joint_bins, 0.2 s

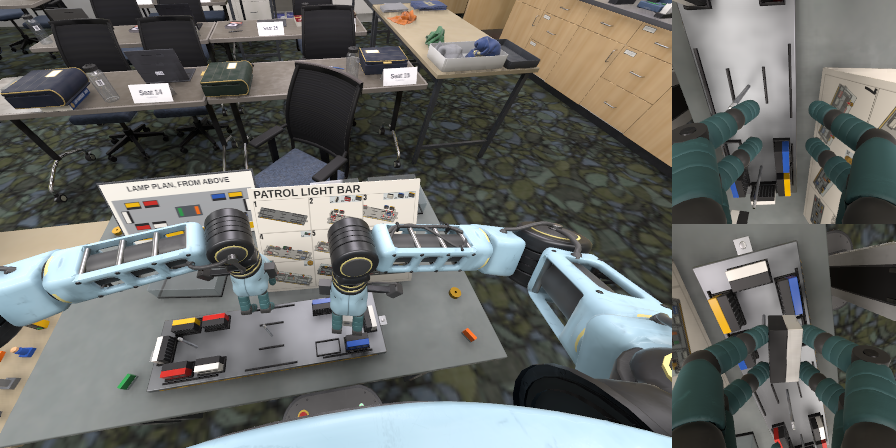R joints 54 33 -79 127 68 -99 -78, 286 -59 1008, -12 1 -99, -97 22 12, 21, tips 19 -18 130, 19 19 130, -19 18 131, -19 -19 130. L joints 68 45 -88 122 -111 87 75, 362 118 1000, 0 0 -100, 100 -6 0, 39, tips 19 28 131, 19 -28 131, -19 -28 131, -19 28 131. Torso joints 840. Base. Camera 128 -11 1532, 60 -9 -79, -15 -99 0

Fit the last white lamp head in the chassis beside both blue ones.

122 111 112 111 115 138 110 14 128 128 128 128 128 128 128 128 128 128 128 128 128 128 128 128 128 128 128 90 128 128 128 128 128 128 128 128 128 128 128 128 128 128 128 128
